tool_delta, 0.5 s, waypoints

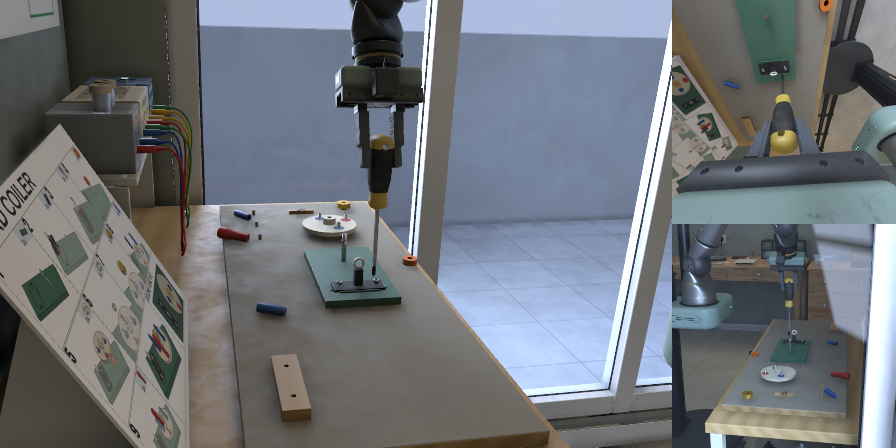R 67 203 867, 6 94 -34, 98 1 20, 32. Base. Camera 429, 1 32 95, 100 -3 0

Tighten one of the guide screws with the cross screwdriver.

R515507503500500500490
